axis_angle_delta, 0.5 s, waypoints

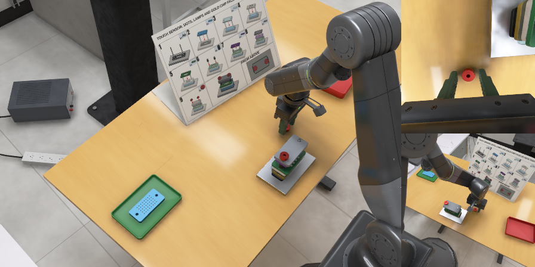R 483 -234 800, 0 0 -100, -2 100 0, 40. Base. Camera 133 565 1863, 40 -45 -80, -75 -66 0

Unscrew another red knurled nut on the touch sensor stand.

position: -1.4 2.5 12.2; rotation: -0.01 0.01 -1.00 25.3
base: 0.0 0.0 0.0
